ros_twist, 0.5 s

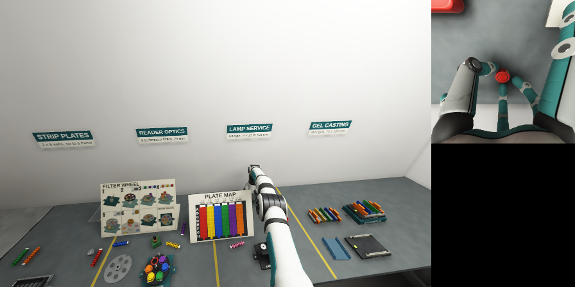R 789 -150 869, 0 0 -100, 80 60 0, 37, tips 0 -27 147, 113 -36 129, 16 21 146, -16 21 146, -113 -37 129. Base. Head -6 27. Camera 35 177 1714, 89 -9 -45, -10 -100 0

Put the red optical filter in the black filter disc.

twist: {linear: {x: -0.001, y: 0.001, z: 0.000}, angular: {x: 0.00, y: 0.00, z: 0.00}}
gripper: {position: 0.026}
thumb: {thumb_x: 0.000, thumb_y: 0.013, thumb_z: 0.000}
index: {index_x: 0.000, index_y: 0.000, index_z: 0.000}
middle: {middle_x: -0.007, middle_y: -0.009, middle_z: 0.000}
ring: {ring_x: 0.007, ring_y: -0.008, ring_z: 0.000}
little: {little_x: 0.000, little_y: 0.000, little_z: 0.000}
cmd_vel: {linear: {x: 0.000, y: 0.000}, angular: {z: 0.000}}
head: {pan: 0.00, tilt: 0.00}
